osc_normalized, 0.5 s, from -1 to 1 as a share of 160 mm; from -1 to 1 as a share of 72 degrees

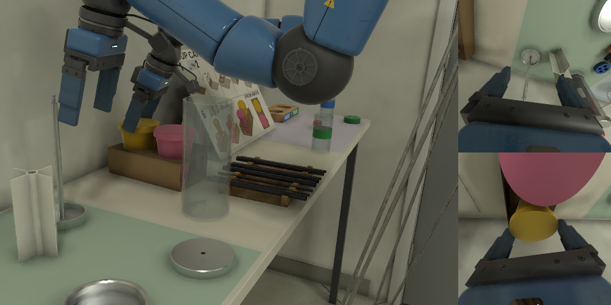R 655 -33 121, 37 11 -92, -30 95 0, 89. L 537 238 209, 22 6 -97, -26 97 0, 94. Base. Camera 30 747 362, 43 -85 -30, -89 -46 4

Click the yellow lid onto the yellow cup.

[0.003, 0.001, 0.079, 0.000, 0.000, 0.000, -0.69, 0.000, 0.000, 0.000, 0.000, 0.000, 0.000, -0.99, 0.002, 0.001, 0.000]
